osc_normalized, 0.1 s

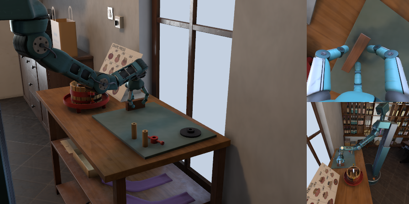R 568 354 53, 12 15 -98, 23 -97 -12, 54, tips 0 -36 153, 31 18 152, -30 18 153. Base. Camera 67 -1293 678, 32 88 -34, 94 -34 0

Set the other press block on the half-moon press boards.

[0.000, 0.000, 0.000, 0.000, 0.000, 0.000, 0.32, 0.000, 0.019, -0.001, -0.020, -0.014, -0.001, 0.020, -0.014, -0.001, 0.000, 0.000, 0.000]
